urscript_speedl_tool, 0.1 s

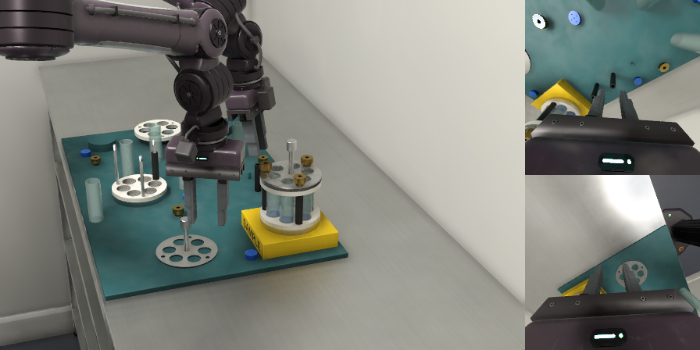R -84 617 1114, 0 100 -1, -99 0 15, 36. L -9 645 1430, 16 98 -6, 37 0 93, 26. Base. Camera 748, 0 44 90, 100 0 0

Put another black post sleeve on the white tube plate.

speedl(in_tool([-0.002, 0.004, -0.002, 0.00, 0.00, 0.00]), a=5) # right
rq_move(173) # right
speedl(in_tool([0.001, 0.002, 0.023, 0.00, 0.00, 0.00]), a=5) # left
rq_move(194) # left
set_base([0.000, 0.000, 0.00])
